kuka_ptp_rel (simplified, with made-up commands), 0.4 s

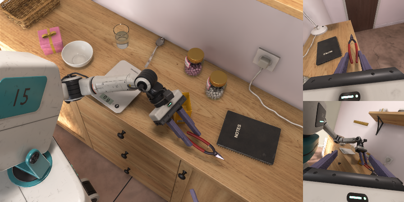R joints -18 34 48 130 129 -83 117, 309 -234 229, 36 93 -7, 91 -33 25, 128. L joints 52 16 -45 91 -108 67 -25, 536 -90 101, 20 -78 -59, -97 -24 0, 39. Torso joints 281. Camera 139 -365 1100, 32 41 -86, 80 -60 1

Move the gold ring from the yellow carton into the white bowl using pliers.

L: PTP_REL {A1 9.60, A2 -1.63, A3 -3.19, A4 -2.18, A5 -0.34, A6 14.42, A7 6.28}
L: GRIP(37.5)
